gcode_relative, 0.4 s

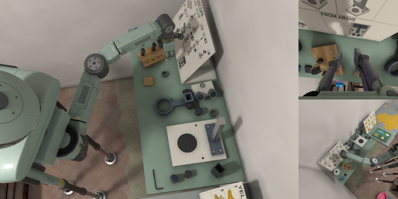R 520 597 103, 2 -1 -100, 47 -88 1, 34. Base. Camera 708 -187 1295, -18 39 -90, 97 21 -10

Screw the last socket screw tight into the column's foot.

G91 G1 X-36.0 Y46.5 Z-31.5 A0.3 B0.6 C10.0 S33.8
